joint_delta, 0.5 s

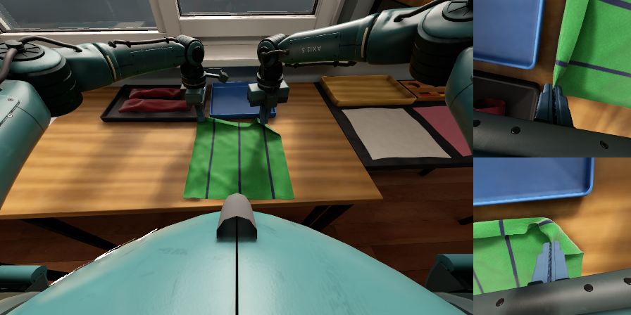R joints 105 11 -124 65 -63 70 33, 567 -90 52, 0 -1 -100, 19 -98 1, 2. L joints 93 16 -106 56 101 -80 -50, 594 123 40, 0 0 -100, -100 -1 0, 2. Torso joints 311. Base. Head 0 52. Camera 105 0 432, 62 0 -78, 0 -100 0

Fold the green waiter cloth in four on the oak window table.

R507524520519484518344498 L522517494539511494519499 T501
